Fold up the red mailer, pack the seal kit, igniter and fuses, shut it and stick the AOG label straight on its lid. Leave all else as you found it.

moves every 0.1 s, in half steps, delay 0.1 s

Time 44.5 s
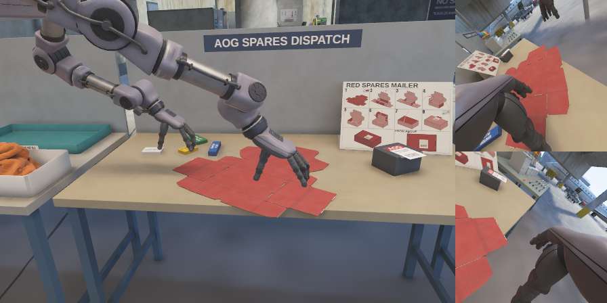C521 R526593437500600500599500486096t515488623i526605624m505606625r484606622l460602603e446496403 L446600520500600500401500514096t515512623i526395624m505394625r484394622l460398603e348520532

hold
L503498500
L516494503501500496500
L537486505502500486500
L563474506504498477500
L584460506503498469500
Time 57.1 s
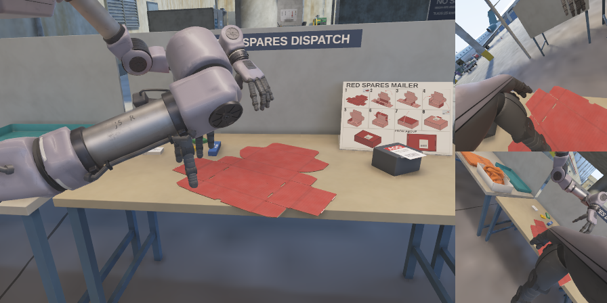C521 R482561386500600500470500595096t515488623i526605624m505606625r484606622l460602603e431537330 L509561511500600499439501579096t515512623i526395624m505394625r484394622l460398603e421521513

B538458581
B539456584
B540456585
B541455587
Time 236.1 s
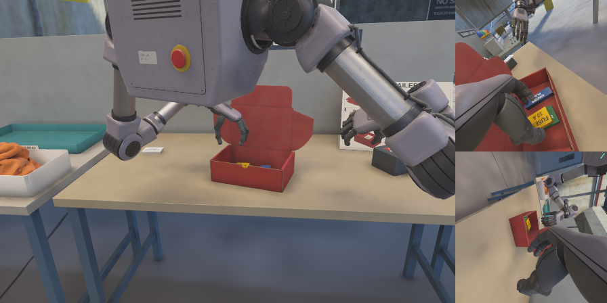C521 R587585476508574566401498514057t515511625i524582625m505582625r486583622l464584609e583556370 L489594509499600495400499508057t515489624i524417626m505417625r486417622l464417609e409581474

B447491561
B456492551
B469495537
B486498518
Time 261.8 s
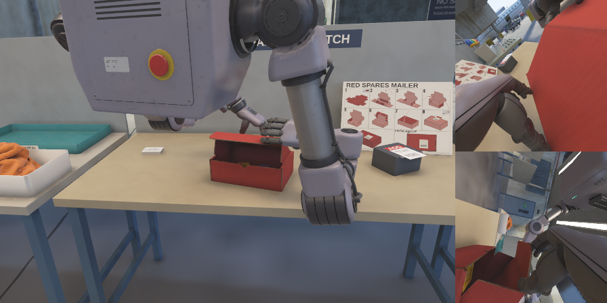C521 R530584487448530580418457463053t515513624i524581626m505581625r486582622l465582609e546582389 L517606539501600500405501531096t515511624i526397625m505396626r484396622l461400604e448562486

R550488490464500517500 Lt503496501i501494497
R550486490466502516500t500498500i500501500m500502501r500501500l500501500 Li501494497
R537484490464504514500t500494500i500505500m500505501r500505500l499505500 Lt502496501i501494497
R518484489466508516500t500491500i501508500m500508500r499508500l498507500 Li501494497
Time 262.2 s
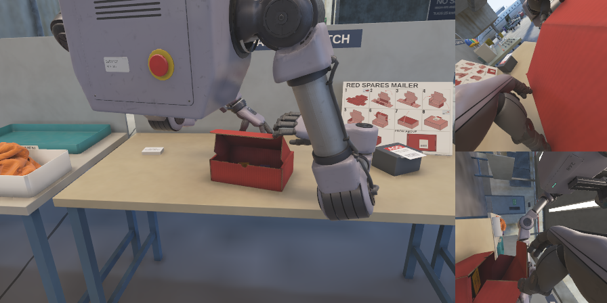C521 R539582485444541572423441475054t515513624i524581626m505581625r486582622l465582609e553580389 L517606539501600500405501531096t516510624i526396625m505396626r484396622l461400604e448562486

R499478486469516515500t500489500i501511500m500510500r499510500l498508499 Li501494497
R486472483471522515500t500489500i501511500m500511500r499511500l498508497 Li501494497
R478464476473524514500t500489500i501511500m500511500r499511500l498508496 Li501494497
R472460474473524514500t500489499m500511499r499510500l498507497
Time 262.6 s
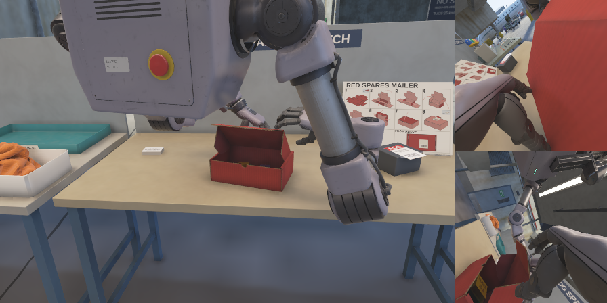C521 R539577482447553566430429501080t515499624i525595626m505594626r485595622l463592608e555578379 L517606539501600500405501531096t515510624i526394624m505396626r484396622l461400604e448562486

R467458474473524514500t500490499i501509499m500510500r499509500
R461458475474524515500m500507500r499507499l499507497
R457460477473524514500l499505497
R454462477471524515500t500499500l499504498
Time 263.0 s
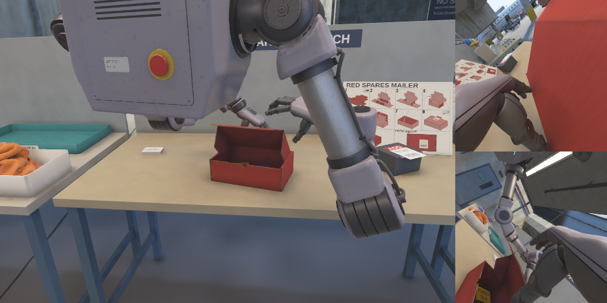C521 R533570478453560564438425524096t515489623i526604625m505605626r484605622l461598605e555575369 L517606539501600500405501531096t515510624i526393624m505396626r484396622l461400604e448562486

R452468483471524515500 Li500496498
R450476491474522515500 Lt503495501
R438486511480518512500 Lt503496501
R430496530485514508500
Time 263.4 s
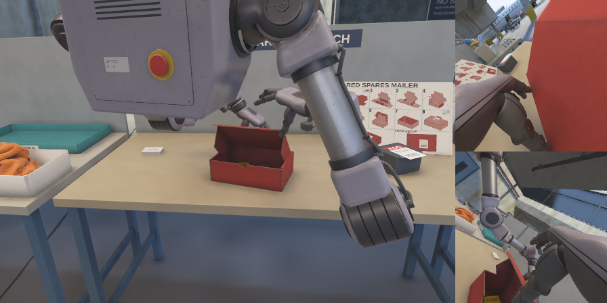C521 R522563474457569558453428552096t515488623i526605624m505606625r484607621l460602603e549576363 L517606539501600500405501531096t515510623i526393624m505396626r484396622l461400604e448562486

R430502551
R437504559 Lt503497500i500497498
R454504548499498502500 Li500497498
R474504528 Li500497498
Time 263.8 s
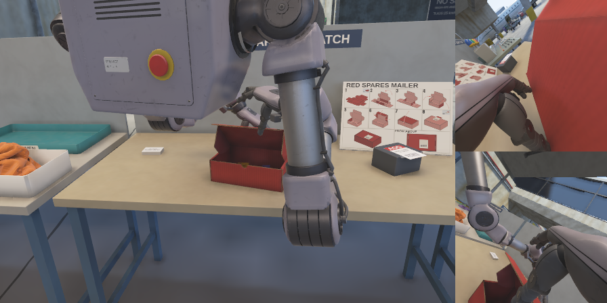C521 R508563485458571557458429557096t515488623i526605624m505606625r484607621l460602603e524584379 L517607539501600500405501531096t516508624i526393624m505396626r484396622l461400604e448562486

R491502511 Li500497498
Lt502498501i500497498
Li500497498
hold
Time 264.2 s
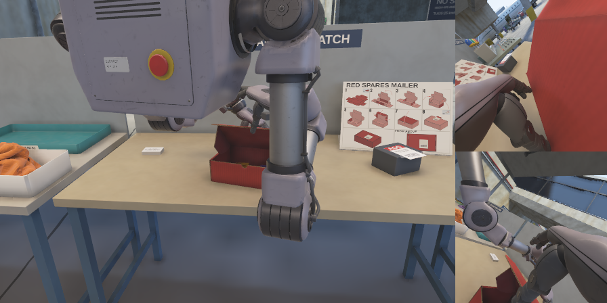C521 R506564487458571556458430557096t515488623i526605624m505606625r484607621l460602603e521584381 L517607539501600500405501531096t516507624i526393624m505396626r484396622l461400604e448562486

Lt501498500i500497498
Li500497498
Li500497498
Li500497498
Lt501498501i500497498
Li500497498
Li500497498
Lt501498500i500496498
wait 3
Lt501498501
hold
Li500496498
Lt501498500
hold
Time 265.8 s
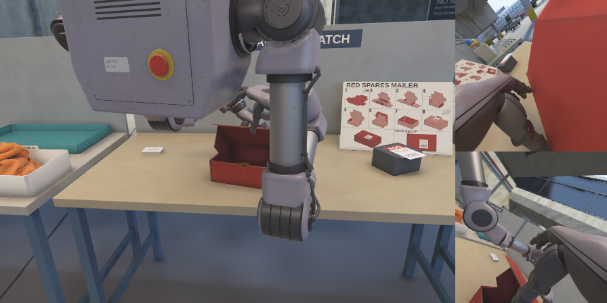C521 R506564487458571556458430557096t515488623i526605624m505606625r484607621l460602603e521584381 L517607538501600500405501531096t516507624i526393624m505396626r484396622l461400604e448563486

hold
hold
Lt501497501
hold
hold
Lt500498500
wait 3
Lt501498501
Li500497498
Li500497498
Lt501498500i500497498
Li500496498
hold
hold
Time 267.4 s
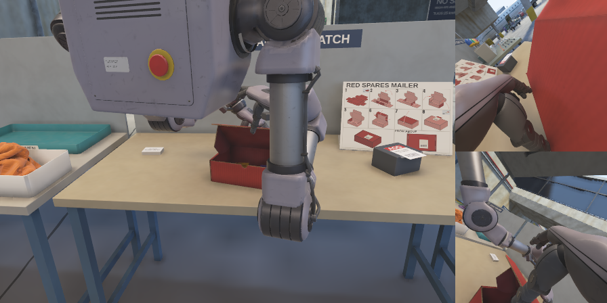C521 R506564487458571556458430557096t515488623i526605624m505606625r484607621l460602603e521584381 L517607538501600500405501531096t515507624i526393624m505396626r484396622l461400604e448563486

hold
Lt501498501
hold
hold
Lt501499500
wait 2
Lt501498500
Lt501497501
hold
Lt501498501
hold
Lt501499500
hold
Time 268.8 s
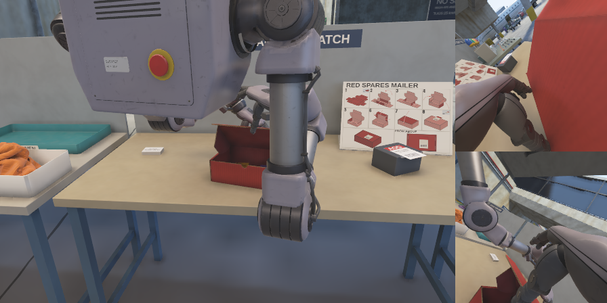C521 R506564487458571556458430557096t515488623i526605624m505606625r484607621l460602603e521584381 L517607538501600500405501531096t515507624i526393624m505396626r484396622l461400604e448563486

hold
hold
Lt501498501
Lt501497501
hold
Lt501499500
Lt501499500
hold
Lt501498500
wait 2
Lt501498501i500497498
Lt501498501i500497498
hold
Lt501498500
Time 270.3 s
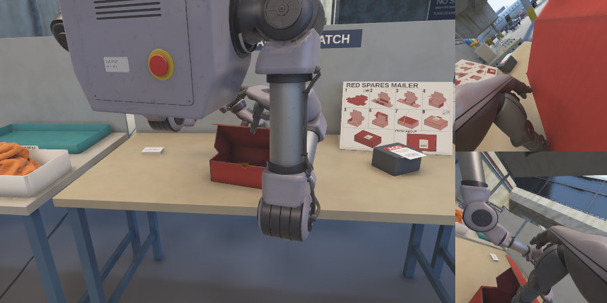C521 R506564487458571556458430557096t515488623i526605624m505606625r484607621l460602603e521584381 L517607538501600500405501531096t515507624i526394624m505396626r484396622l461400604e448563486

hold
hold
hold
Lt501498501
hold
Li500496498
Lt501499500
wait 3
Lt501498501
Lt501497501
hold
Lt501499500
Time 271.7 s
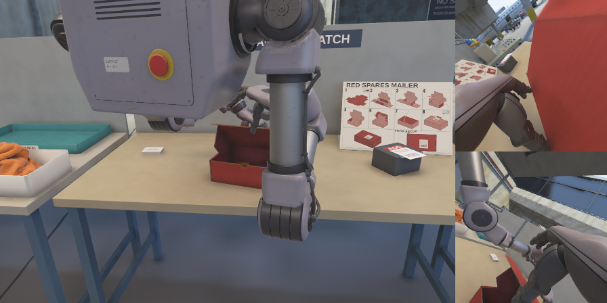C521 R506564487458571556458430557096t515488623i526605624m505606625r484607621l460602603e521584381 L517607538501600500405501531096t515507624i526393624m505396626r484396622l461400604e448563486

Lt501499500
hold
hold
Lt501498501
Lt501497501
hold
Lt501499500
Lt501499500
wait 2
R503498505 L500504497
R507494511 L498506496t501498501
R510490513500498500500
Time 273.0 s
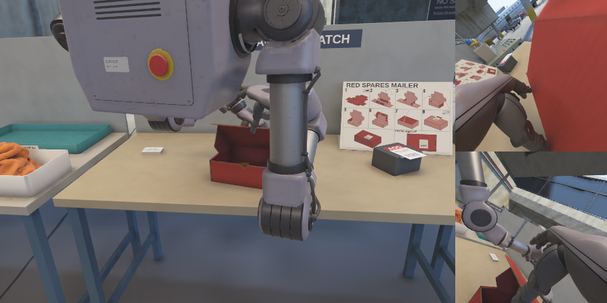C521 R507563488458571556458430557096t515488623i526605624m505606625r484607621l460602603e522585382 L517607538501600500405501531096t515507624i526393624m505396626r484396622l461400604e448563486

R510490513 L497508495
R510490513 L497510495t501499500
R507492514502498501500
R504496508
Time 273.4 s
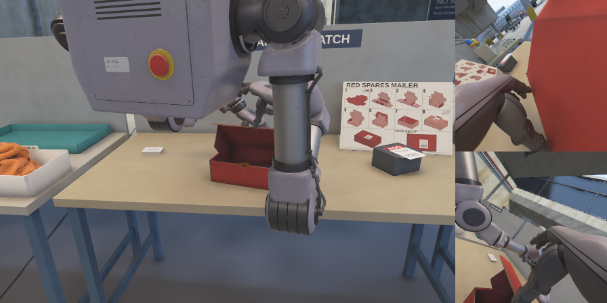C521 R509561491457571556457429557096t515488623i526605624m505606625r484607621l460602603e525585386 L517607538501600500405501531096t515507624i526393624m505396626r484396622l461400604e448563486

Lt502498500
L497510495
R500500497
hold
Lt502498501
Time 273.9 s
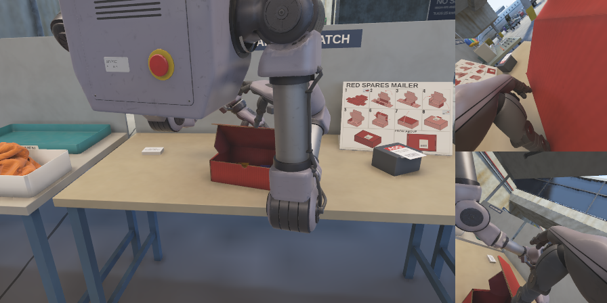C521 R509561492456570556457429556096t515488623i526605624m505606625r484607621l460602603e526585388 L517607538501600500405501531096t515507624i526393624m505396626r484396622l461400604e448563486

hold
hold
Lt502499500i500497498
hold
hold
Lt502498501
hold
hold
Lt502498500
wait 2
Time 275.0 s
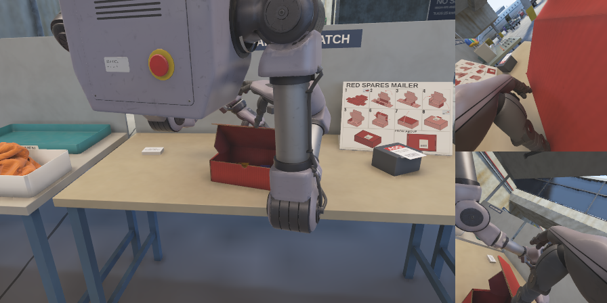C521 R509561492456570556457429556096t515488623i526605624m505606625r484607621l460602603e526585388 L517607538501600500405501531096t515507624i526394624m505396626r484396622l461400604e448563486

hold
Lt502498501
hold
hold
Lt502498500
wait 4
Lt503498501
hold
hold
Lt502498500
hold
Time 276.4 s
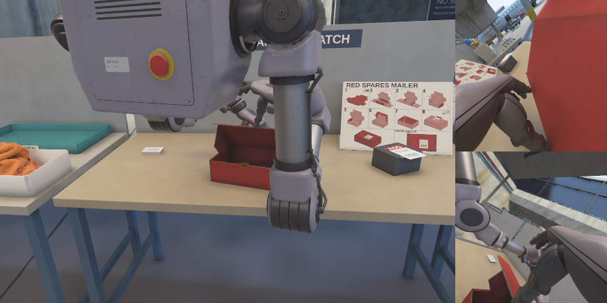C521 R509561492456570556457429556096t515488623i526605624m505606625r484607621l460602603e526585388 L517607538501600500405501531096t515507624i526393624m505396626r484396622l461400604e448563486

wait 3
R503504505500500497500
R507508511 Li500497498
R507508511
R505508507
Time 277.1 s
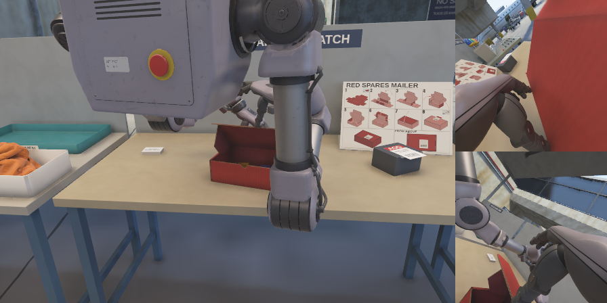C521 R510561493457571556456429556096t515488623i526605624m505606625r484607621l460602603e527585389 L517607538501600500405501531096t515507623i526393624m505396626r484396622l461400604e448563486

R502506504
R502508504 Li500498498
R499512502 Li500498498
R498518496t498501500 Li500498498
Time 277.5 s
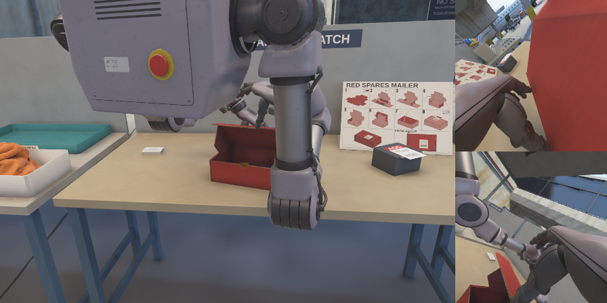C521 R511563495457571556456430556096t517487623i526605624m505606625r484607621l460602603e527585390 L517607538501600500405501531096t515507623i526393624m505396626r484396622l461400604e448563486

R498528493 Li500497498
R498534493t498501500 Li500497498
R497538495 Li500497498
R497540497t498500500
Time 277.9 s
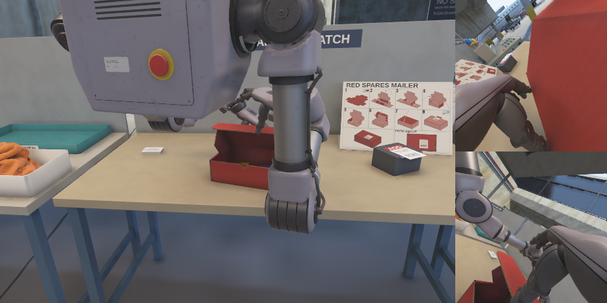C521 R511567494457571556456430556096t516488623i526605624m505606625r484607621l460602603e525585387 L517607538501600500405501531096t515507623i526393624m505396626r484396622l461400604e448563486

R502538501t497500500
R503536505
R504534508
R505536512t497499499
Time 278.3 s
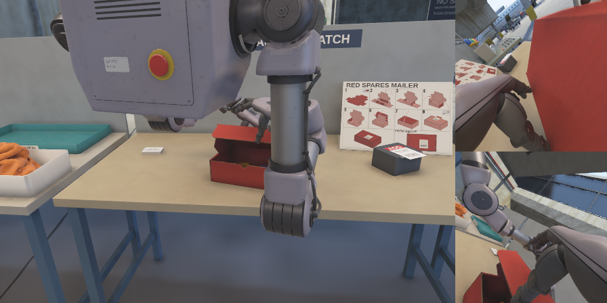C521 R511576494457571556457430556096t516489623i526605624m505606625r484607621l460602603e522585385 L517607538501600500405501531096t515507623i526393624m505396626r484396622l461400604e448563486

R507534516
R507530519
R507526519 Lt503499500
R509524521t497499499
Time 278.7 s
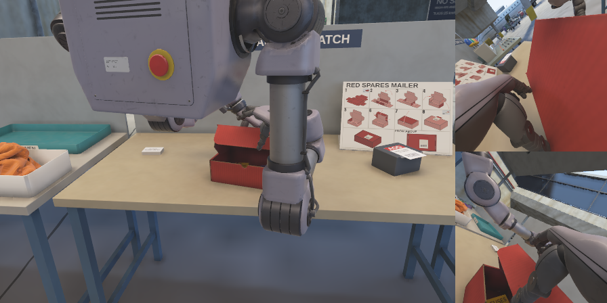C521 R512582498457571556457430556096t515488623i526605624m505606625r484607621l460602603e522585388 L517607538501600500405501531096t515507623i526393624m505396626r484396622l461400604e448563486

R509520523
R509516521 Li500498498
R505510512t498501500 Lt503498501i500498498
Li500497498
